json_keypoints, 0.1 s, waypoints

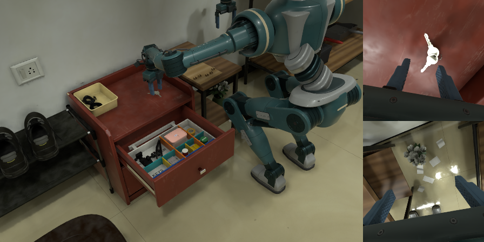R 604 -130 598, -1 0 -100, -1 -100 0, 110. L 410 476 492, -1 0 -100, 35 -94 0, 48. Base. Camera -805 1071 1386, 66 -40 -64, -56 -83 -7
{"right": {"points": [604.5, -129.5, 718.3, 604.3, -65.0, 598.0, 603.5, -195.0, 598.5]}, "left": {"points": [410.2, 476.3, 612.0, 421.6, 444.4, 491.9, 397.5, 508.5, 492.1]}, "base": [0.0, 0.0, 0.000]}

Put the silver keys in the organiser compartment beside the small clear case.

{"right": {"points": [603.8, -130.2, 717.9, 603.9, -65.2, 598.0, 603.8, -195.2, 597.9]}, "left": {"points": [431.1, 464.9, 614.0, 445.7, 434.3, 493.9, 415.1, 495.5, 494.1]}, "base": [-0.4, 0.0, 0.000]}
